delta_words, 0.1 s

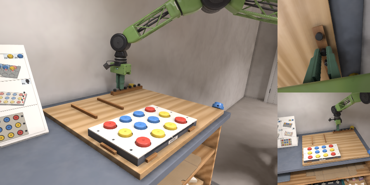R -88 260 954, 0 100 0, -75 0 66, 15. Base. Camera 301, 1 28 96, 100 -5 0

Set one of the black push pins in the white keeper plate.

R right 2 up 22 near 11 close 7 B500500500
